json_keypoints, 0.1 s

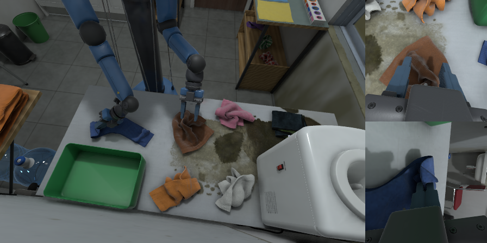R 528 -77 784, 35 -76 -55, 23 -50 84, 4. L 463 358 888, 71 0 -71, -12 -98 -12, 50. Base. Camera 824 367 1540, -45 -5 -89, -14 99 2
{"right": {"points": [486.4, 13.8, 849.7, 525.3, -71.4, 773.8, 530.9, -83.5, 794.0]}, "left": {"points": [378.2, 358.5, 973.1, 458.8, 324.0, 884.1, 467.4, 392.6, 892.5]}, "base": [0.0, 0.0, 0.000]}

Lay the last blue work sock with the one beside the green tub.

{"right": {"points": [486.5, 14.8, 848.4, 524.0, -67.5, 767.5, 532.3, -85.6, 797.8]}, "left": {"points": [378.1, 358.6, 973.2, 458.8, 324.1, 884.2, 467.4, 392.7, 892.6]}, "base": [-0.1, 0.2, 0.000]}
